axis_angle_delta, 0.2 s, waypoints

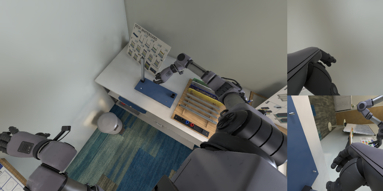R 454 -432 161, 67 25 -69, -33 94 2, 31, tips 15 24 124, 22 69 126, 5 70 126, -11 40 66, -27 38 59. L 560 273 397, 65 28 -71, -57 -45 -69, 96, tips 15 12 123, 26 -105 124, 5 -106 125, -16 -106 122, -40 -102 103. Base. Camera 202 -42 869, 29 -28 -92, -70 -71 0

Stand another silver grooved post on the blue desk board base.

right position: -6.1 -1.1 -1.7; rotation: -0.20 0.97 0.12 12.7; gripper: 2.9; thumb: 0.0 0.1 0.0; index: 0.0 0.0 0.0; middle: 0.0 -0.1 0.0; ring: 0.0 0.0 -0.1; little: 0.0 0.0 0.0
left position: 0.0 0.0 0.0; rotation: 0.71 -0.30 0.63 0.1
base: 0.0 0.0 0.0
